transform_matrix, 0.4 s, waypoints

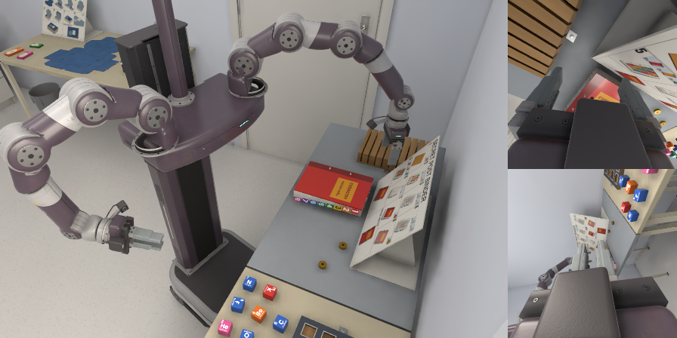R 221 -342 219, 81 56 -19, -9 -20 -98, 17. L 469 470 148, 0 0 -100, 65 -76 0, 94. Base. Camera 859 -597 1016, -53 53 -66, 73 68 -5
right matrix: 0.584 -0.091 0.806 0.221 -0.804 -0.198 0.560 -0.342 0.109 -0.976 -0.189 0.219; gripper: 0.017
left matrix: 0.764 0.646 0.000 0.469 0.646 -0.764 -0.003 0.470 -0.002 0.003 -1.000 0.148; gripper: 0.094
base: 0.000 0.000 0.000

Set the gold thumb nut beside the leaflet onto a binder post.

right matrix: 0.588 -0.087 0.804 0.221 -0.802 -0.194 0.565 -0.341 0.107 -0.977 -0.184 0.220
left matrix: 0.763 0.646 0.002 0.468 0.646 -0.763 -0.005 0.470 -0.001 0.005 -1.000 0.148
base: -0.040 -0.080 -0.217
